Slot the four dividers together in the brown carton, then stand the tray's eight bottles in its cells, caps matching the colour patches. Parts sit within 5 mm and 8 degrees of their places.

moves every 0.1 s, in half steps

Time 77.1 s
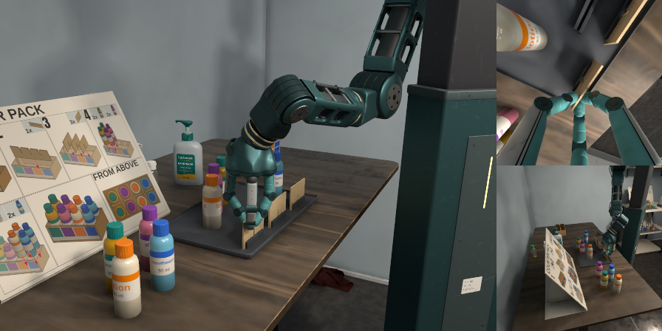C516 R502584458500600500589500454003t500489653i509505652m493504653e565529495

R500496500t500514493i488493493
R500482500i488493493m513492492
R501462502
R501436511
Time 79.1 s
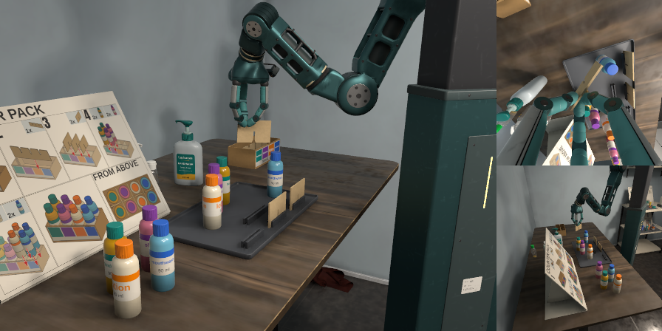C516 R499551537495600498527499404001t500489653i507504651m494504652e560532521

R494500608502534500500
R496500608501534502500
R496500606501534502500
R494502606501532502500
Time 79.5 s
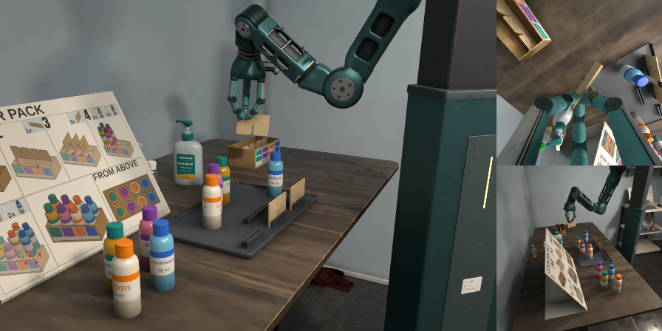C516 R498552561494600499501499400001t500489653i507504651m494504652e556529530

R494504606501532502500i490493494m511492492
R496506606501534502500i490493494m511492492
R496510606501534502500i490493494m511492492
R494514606502532500500i490493493m511492492
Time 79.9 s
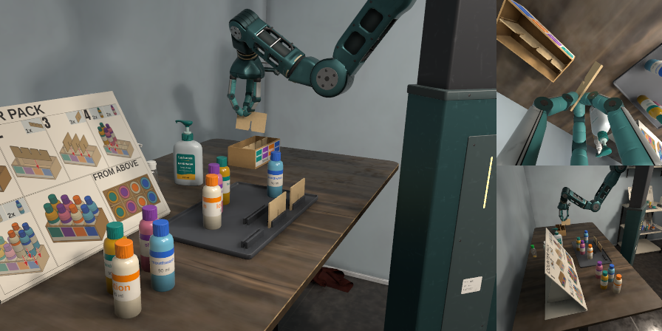C516 R497554587492600501473499404001t500489653i507504651m494504652e551525541

R495520604504532501500i490493493m511492492
R495532594503526503500i490493493m511492492
R497544580501520502500i490493493m511492492
R497544553502512500500i490493494m511492493
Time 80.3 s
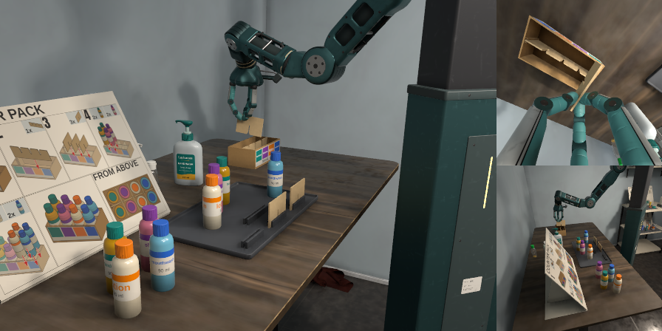C516 R496561606492600503456499410000t500489653i507504651m494504652e547518552

R498536524502504500500i491493494m511492493
R499522506i491493494m511492493
Ri490493493m511492492
Ri490493493m511492492
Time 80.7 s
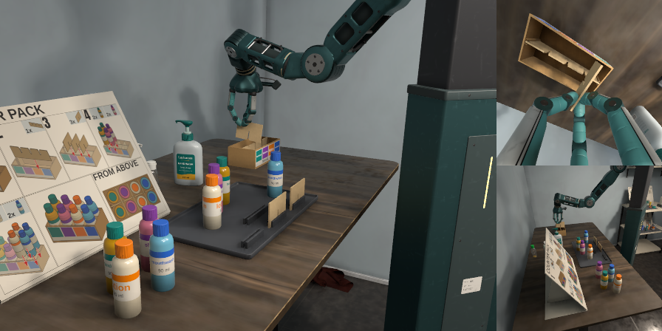C516 R496565608492600503456500410001t500489653i507504651m494504652e546518553

Ri491493493m511492492
Ri491493494m511492493
R498504500507502498500i491493494m511492493
R499510498514504495500i491493494m510492493
R499512498511502497500i491493494m511491493
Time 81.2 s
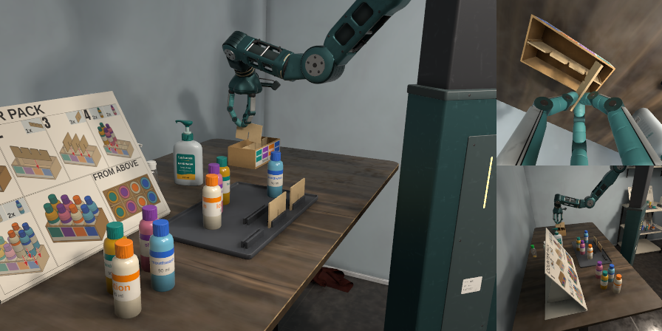C516 R496566608494599509455505411001t500489653i507504651m494504652e546518551

R500512498i491493494m511491493
R500512500i491493494m511491493
R500514500i491493494m510491492
R502510499i491493494m510491492
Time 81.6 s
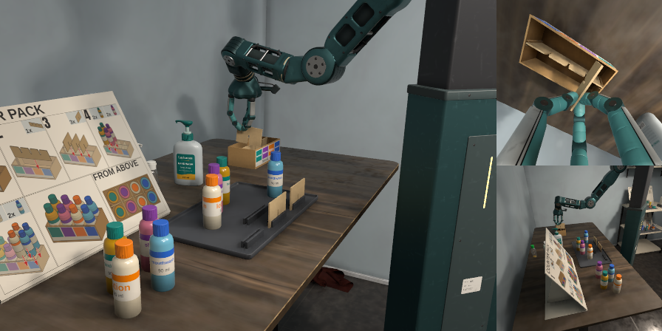C516 R496569608494599511455507411001t500489653i507504651m494504652e546519551

R507508496i491493494m510491492
R505510497i491493494m510491493
R500514500499500496500i491493494m510491493
R493522504494500490500i491493494m510491493
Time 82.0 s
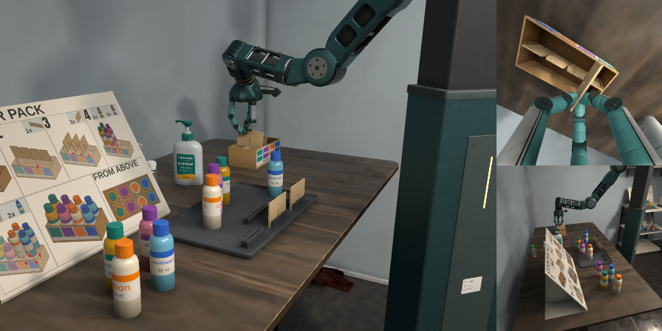C516 R497571608495599511454507411001t500489653i507504651m494504652e547519550

R488524507493500486500i491493494m510491493
R493516504494500490500i491493494m510491493
Ri491492494m510491493
R500500500500500500500i491492494m510491493
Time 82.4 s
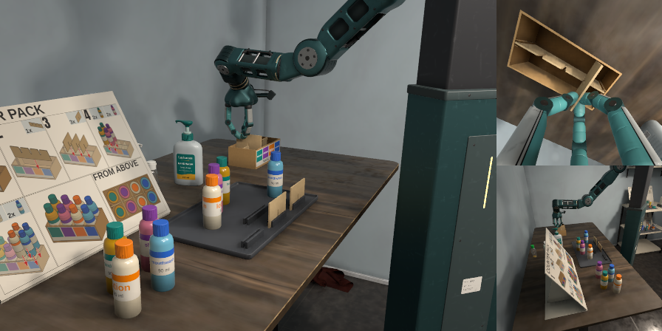C516 R495575608502600506455506411001t500489653i507504651m494504652e542514553

Ri491492494m510491493
Ri491492494m510491493
R500502500i491492494m510491493
R500514500500500498500t500514493i491492494m510491493
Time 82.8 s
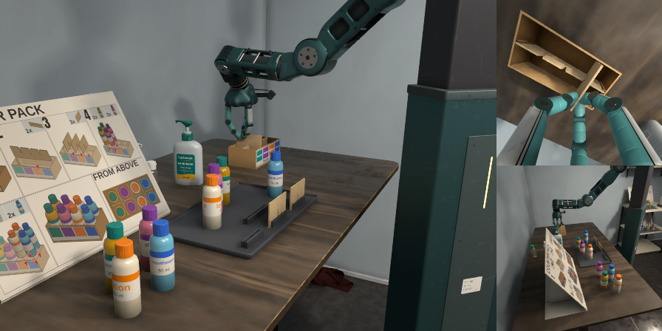C516 R495575608502600506455507411001t500489653i507504651m494504652e542514553

R500526500499498496500i491492494m510491493
R500530500i491492494m510491493
R500528500t500511495i493494496m508493495
R500518500t500504498i498498498m503498498
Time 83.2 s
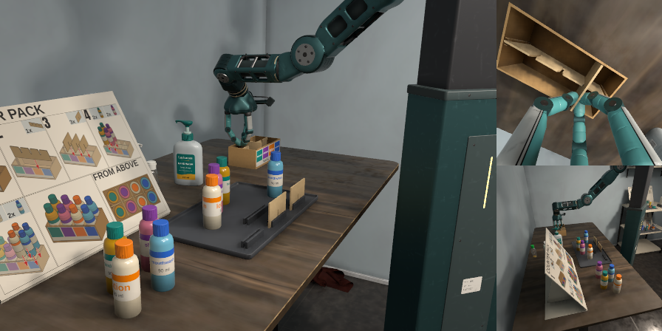C516 R495581608504600506456507410001t500489653i507504651m494504652e540512554

R500506500t500499500i501500500m499500500
Rt500499500i501501500m499501500
Rt500499500i502501500m498501500
Rt500498499i502501500m498501500
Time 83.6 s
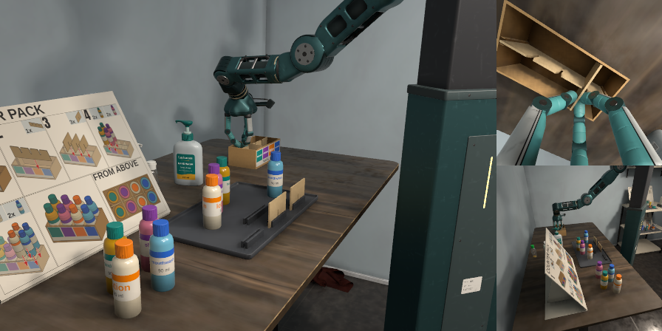C516 R495582608504600506456507410005t500487654i508505651m492505652e540512554

R500498500t500497499i503502500m497502500
R500492500m496502500
R500488500i501501500
R500492500t500501500i501501501
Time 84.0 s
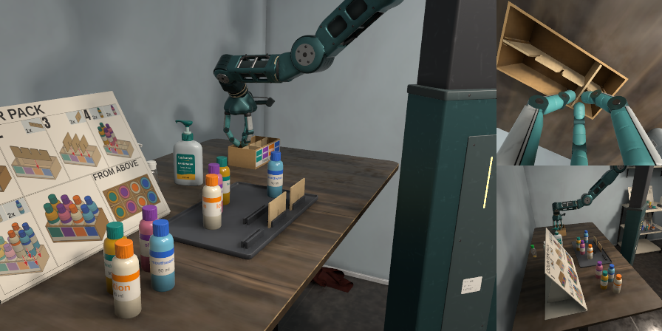C516 R495581608504600506456507410011t500484653i511506651m489506652e540512554

Rt500501500i501501501
hold
hold
R500482500i501501500m499500500
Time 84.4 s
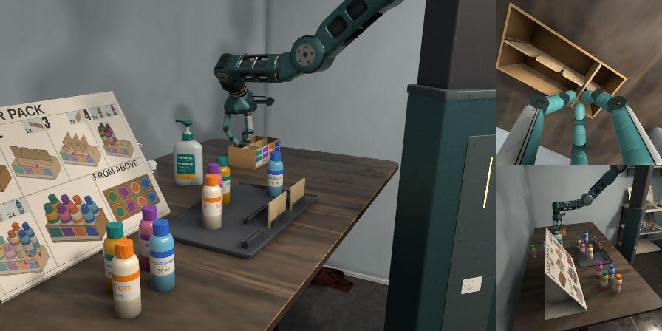C516 R495580608504600506456507410012t500485653i512507652m488507652e540512554

R501464496t500498499i503502500m497502500
R506448485500498500500t500497499i504502500m496502500
R512438468500494500500t500497500
R521442441500482502500
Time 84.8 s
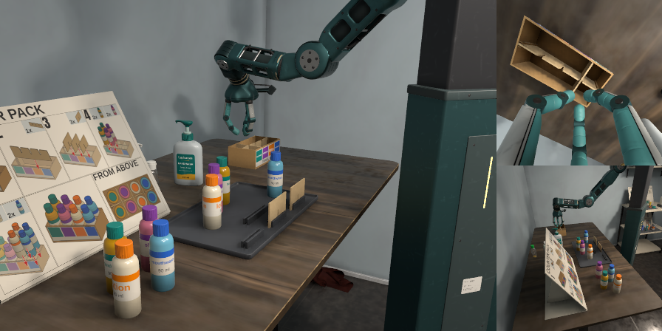C516 R496571606504600506457507410017t500483652i515508652m485508652e543516551

R529454418500468502500
R534466405498458501500
R535476401498454501500
R535486400497452503500
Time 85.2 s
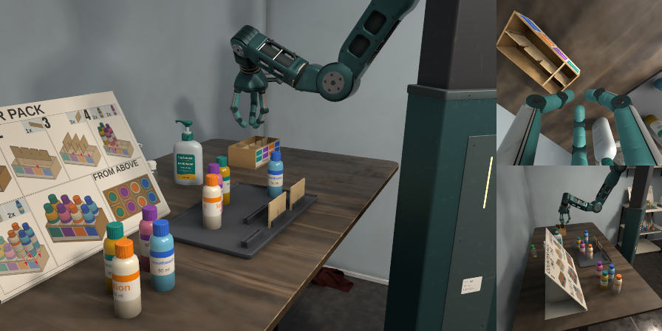C516 R503561586500600506485506401020t500482653i516509652m484509652e556528538

R535490401497452503500
R535492401496452501500
R533496401496452501500
R533500401496452501500
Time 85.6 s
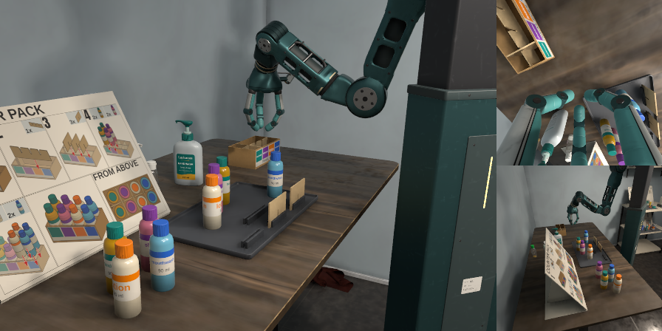C516 R510559564496600504521505402020t500482653i516509652m484509652e571535528

R535500401496452501500
R535502401496454501500
R533504401494454500500
R533508401494454500500
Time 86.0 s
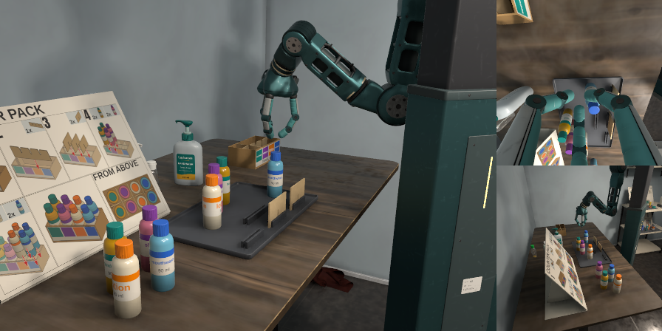C516 R517560545494600500550503413020t500482653i516509652m484509652e586538522

R533512401494452500500
R533518401494452500500
R532524405494454500500
R528536412496460501500
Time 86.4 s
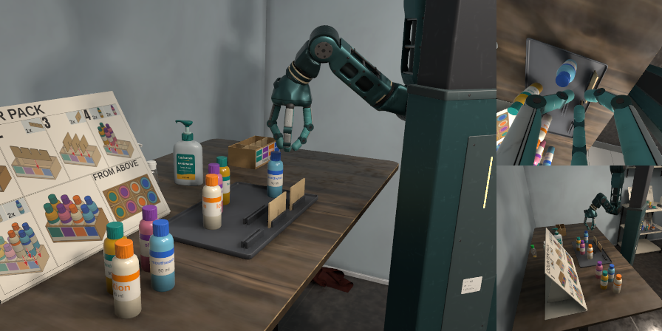C516 R524562523495600495577501436020t500482653i516509652m484509652e599538522

R522546427496468499500
R514546454496480499500
R506540477496492499500
R502522492
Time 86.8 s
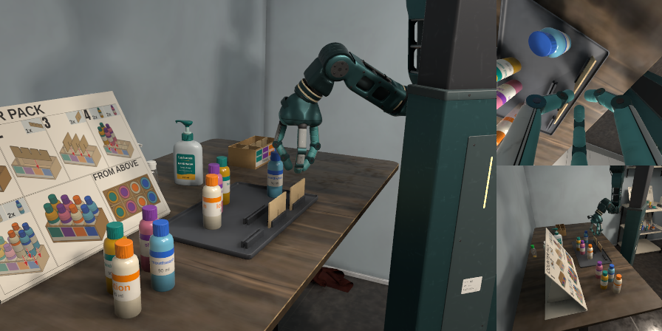C516 R528572509497600492589500454020t500482653i516509652m484509652e605537526

R500508498
hold
hold
R500510500
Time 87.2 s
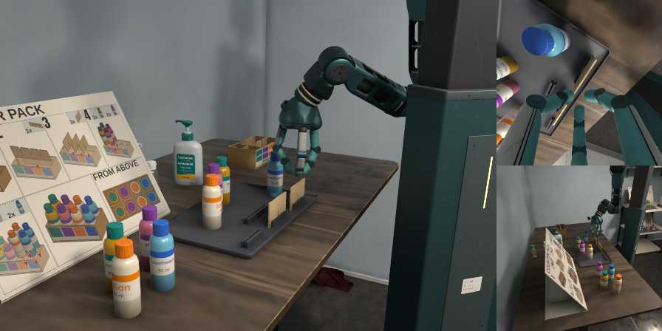C516 R528573509497600492589499454020t500482653i516509652m484509652e605537526

R500520500
R500532500500498502500
R500540500t500503500i498499500m502499500
R500536500t500505500i496498500m504498500
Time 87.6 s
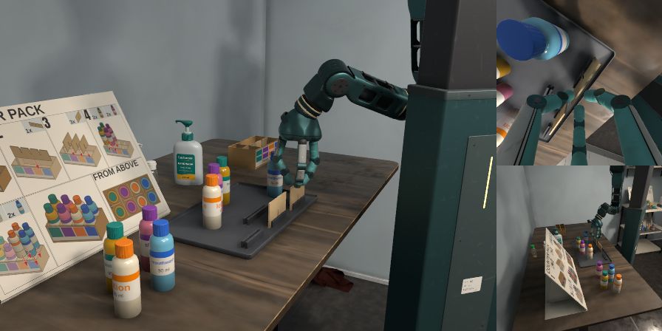C516 R528581509496600492589500454018t500483653i515509652m485509652e607536527

R500526500t500505500
R500514500t500505500i496498500m504498500
R500506500502500500500t500505500i496498500m504498500
Rt500505500i496498500m504498500
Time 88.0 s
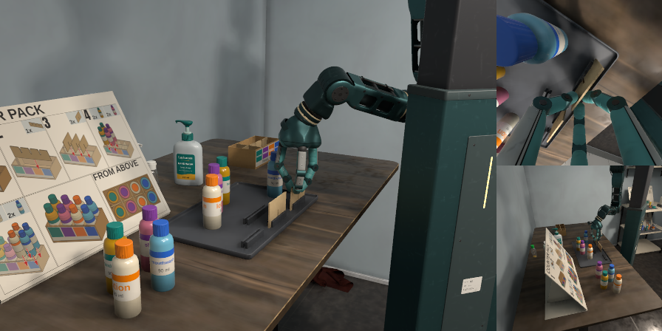C516 R528584509496600492589500454009t500488653i511507652m489507652e608536527

Rt500501500i496497500m504498500
Rt500500499i500500499m505497500
Ri501500499
Rt500502499i499499499m501499499
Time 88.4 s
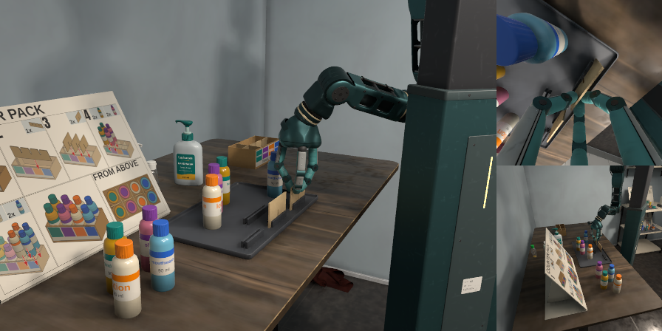C516 R528584509496600492589500454006t500488653i510506652m492505653e608536527

Rt500507497i493496497m505497496
R500498500t500511495i488493494m510494493
R500482500t500513493i486492492m514492491
R500462500i488493493
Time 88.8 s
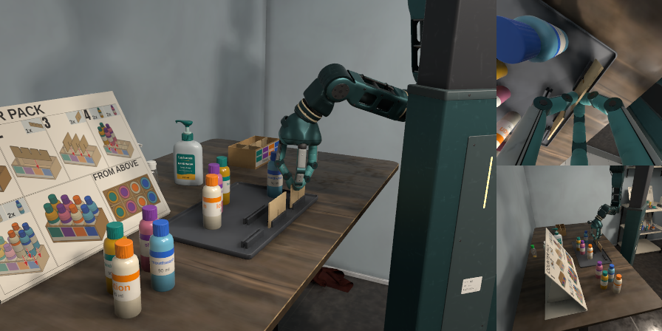C516 R528582509496600492589500454001t500489653i507504651m493504652e608536527

R499436504i489494494m511493493
R498414510t500512494m511493493
R496404524498506500500m511493493
R492406539498514500500
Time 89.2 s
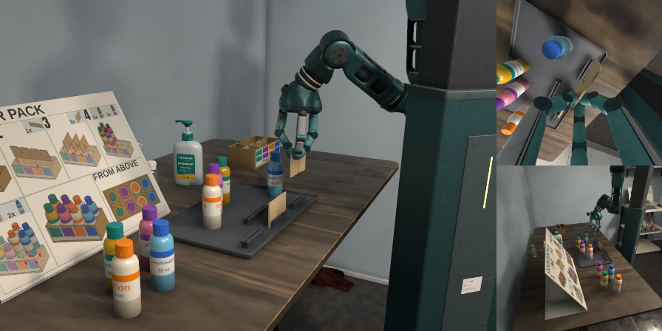C516 R528565512495600492588500453001t500489653i507504651m493504652e603537524

R487424561500524500500i488493492m512493492
R484446582500534500500
R482470598500540500500
R480488604500542500500
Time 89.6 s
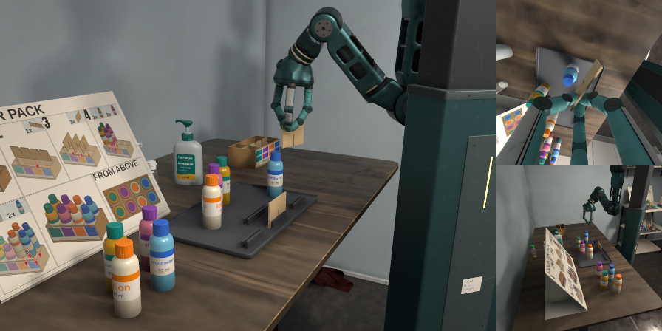C516 R524552531492599492572500431000t500489653i506504651m494504651e592538521

R480498606500540500500
R479502608501540502500
R479502608501542502500
R480502606501542502500
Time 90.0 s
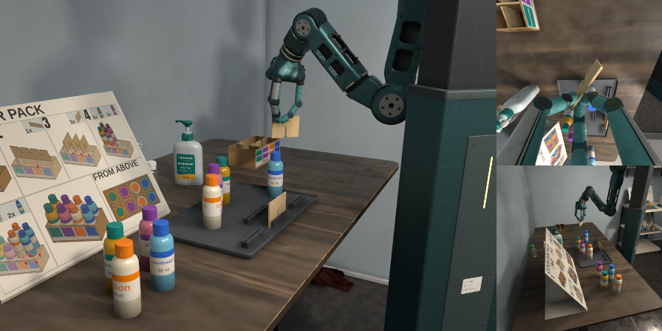C516 R521552552490599494551500414000t500489653i506504651m494504651e583537524

R479502608501542502500
R479502608502542500500
R477500608502542500500
R478500606501540502500
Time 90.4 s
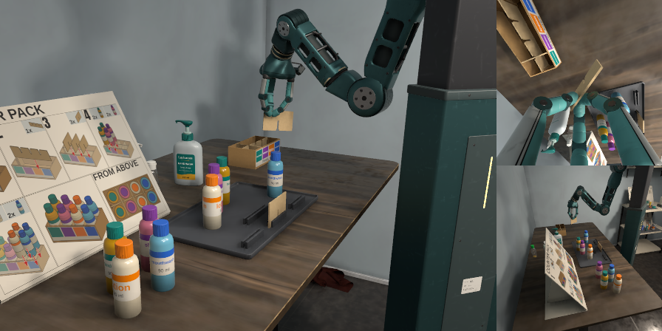C516 R516552578487599498518500402000t500489653i506504651m494504651e572535533

R480502606503540503500
R480502606503542503500
R478504606501542502500
R478510606501540502500
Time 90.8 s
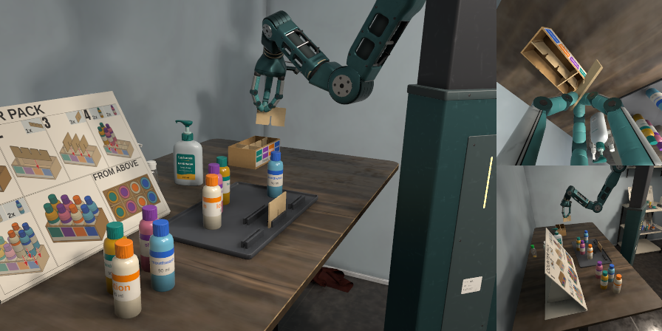C516 R512552599485599502491500400000t500489653i506504651m494504651e563529545

R480516604504540501500
R481522600504540501500
R481536592503536503500
R483548578503528503500
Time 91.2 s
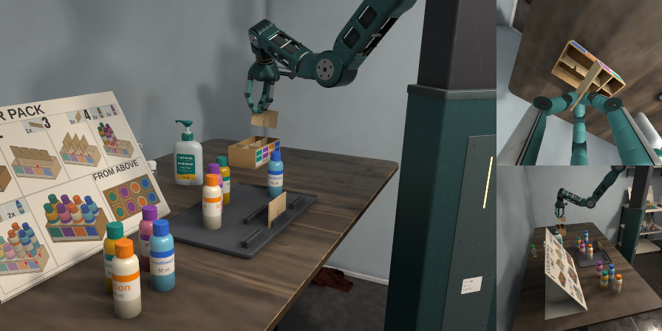C516 R508557621486599507463501407000t500489653i506504651m494504651e555521557

R488548549502516500500
R495540521
R499524506502502500500
hold
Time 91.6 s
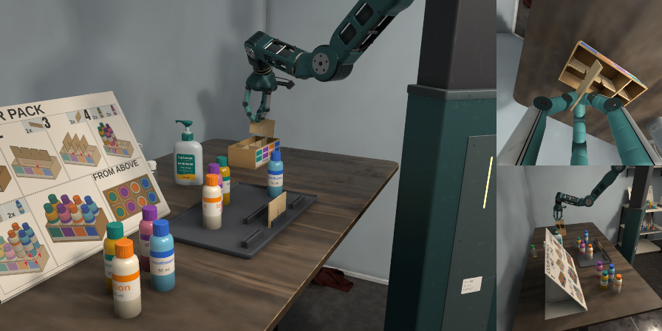C516 R507566628486599509456502410000t500489653i506504651m494504651e553518561

hold
hold
R499508498504502501500
R499516498508504500500
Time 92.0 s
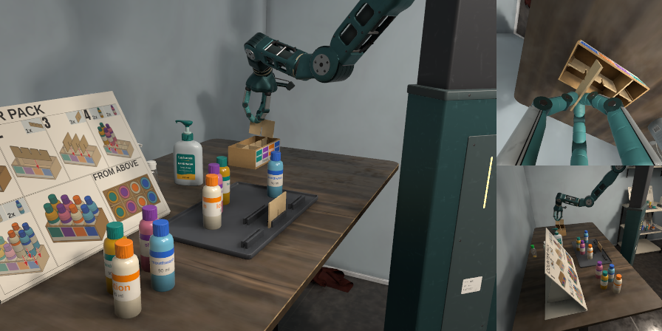C516 R506566628486598510455503411000t500489653i506504651m494504651e553518560

R500518498
R500516500502502500500
R502512499
R507508498
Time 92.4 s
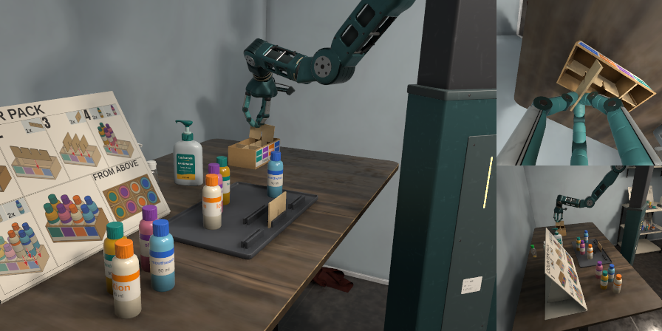C516 R507570627486598513454505412000t500489653i506504651m494504651e554519559

R505508497i489493493
R500514500499500498500
R493522502494500490500
R488524505493500486500
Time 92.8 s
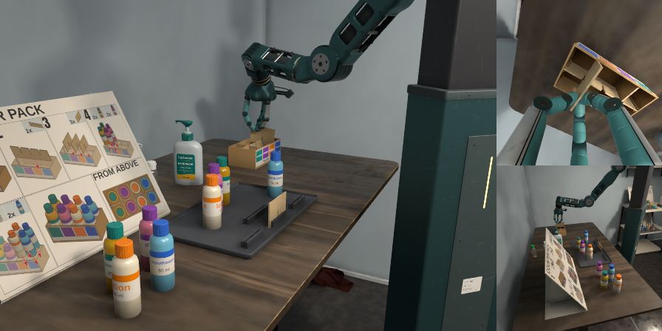C516 R507573627489599511454505411000t500489653i506504651m494504651e552518560

R490516506495500488500
hold
hold
hold
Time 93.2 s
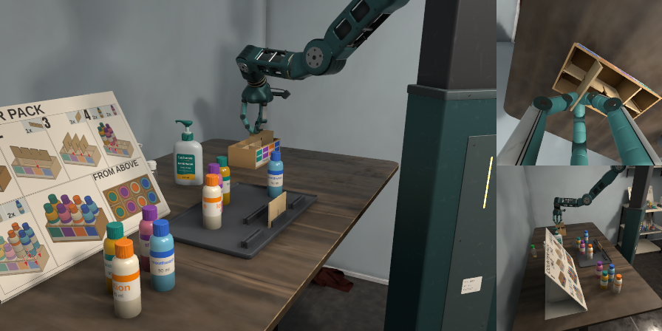C516 R506575628494599509454505411000t500489653i506504651m494504651e549514562

hold
R500514500500500498500
R500528502499500496500
R498532501
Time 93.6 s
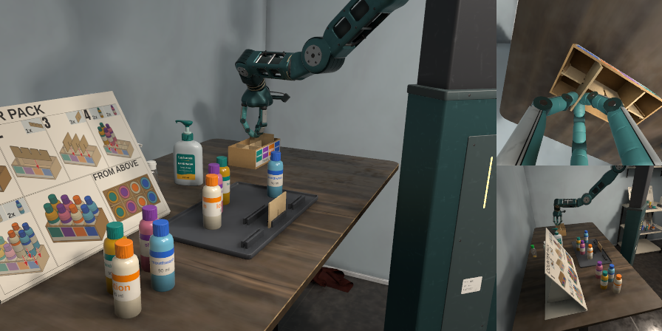C516 R506578628496600508454506411000t500489653i506504651m494504651e548513563

R498528501t500509496i491495495m509495495
R500518500t500503498i497498498m503498498
R502506500t500499500i501500500m499500500
Rt500499500i501501500m499501500
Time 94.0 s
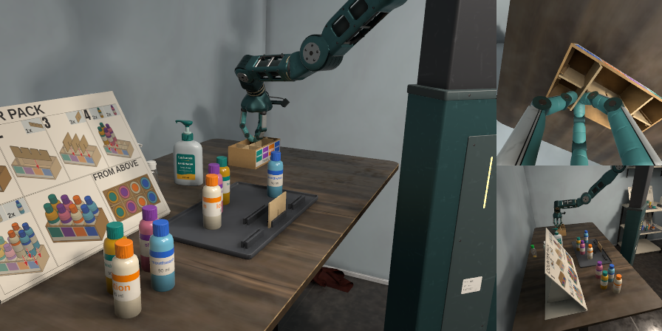C516 R506582628496600508454505411003t500487653i507504651m493504652e547511564

Rt500499500i502501500m498501500
Rt500498500i502501500m498501500
R500498500t500498499i503502500m498501500
R500492500t500498499
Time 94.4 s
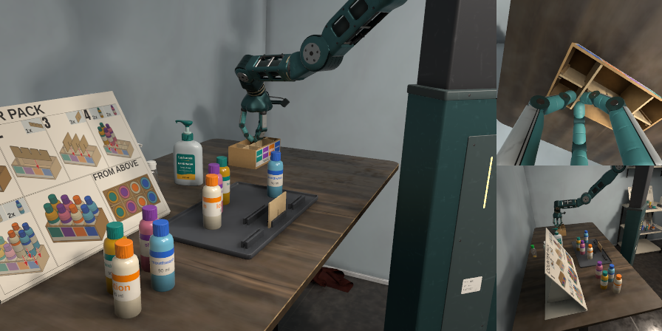C516 R506582628496600508454506411008t500485653i509505651m491505652e547512564

R500488498t500500499
R500490498i502501500m498501500
Rt500501500i502501501m498501500
Rm498501500
hold
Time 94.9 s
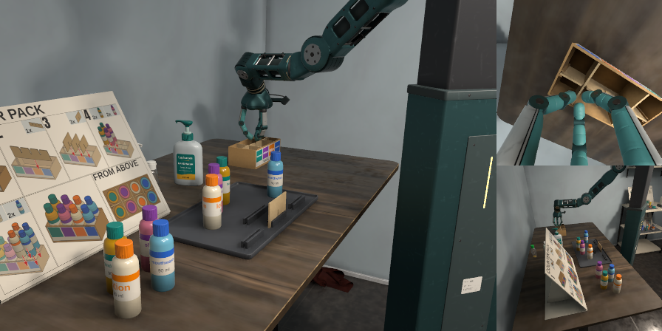C516 R506580628496600508454506411011t500485652i512507652m489507652e547512563

R500498500
R500484500m499501500
R500466498t500497500i503502500m496502500
R502446482500498500500t500496500i504502500
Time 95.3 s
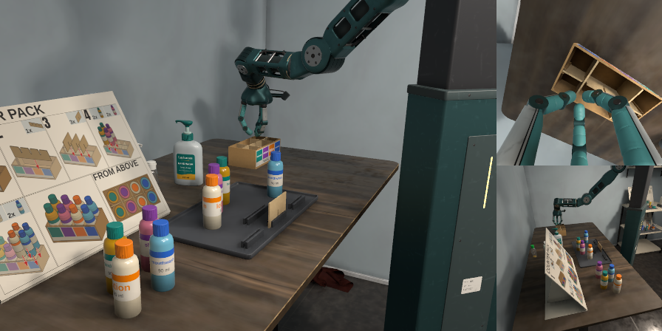C516 R506575628496600508454506411015t500484652i513508652m486508652e548513563

R504438460498496500500
R504444433498486500500
R506454411498476500500
R509466397499470498500
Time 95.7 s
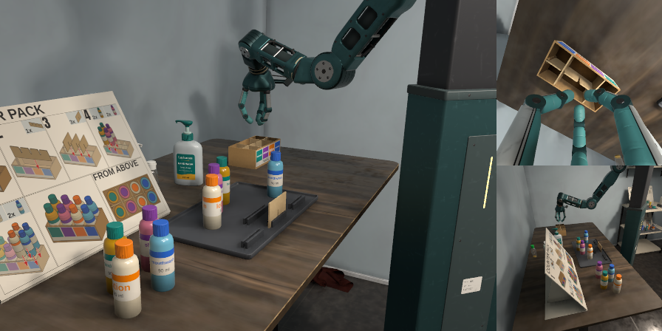C516 R507564615495600507463505407020t500482652i516509652m484509652e553522553

R508476393499466498500
R508486393497464497500
R508490393497464497500
R508492393497464497500
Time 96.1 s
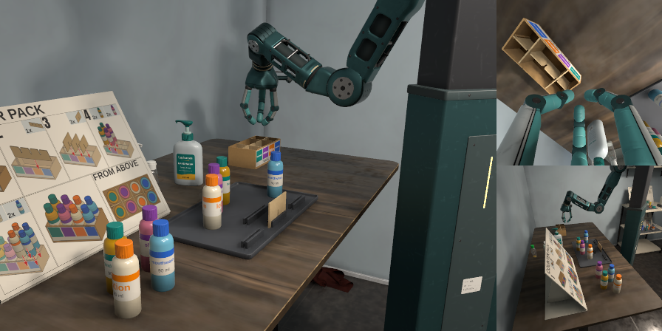C516 R508560591495600505489505401020t500482652i516509652m484509652e561530540

R508496393496464499500
R506498392498464500500
R506498392499464498500
R508500393497464497500
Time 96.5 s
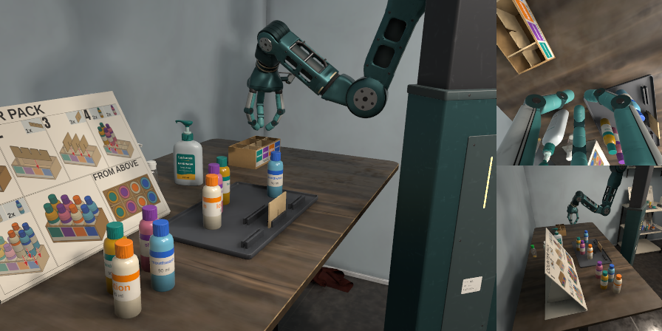C516 R510559567495600503516504401020t500482652i516509652m484509652e570535529

R508502393497464497500
R508502393499464498500
R506500392499464498500
R506502392497464497500
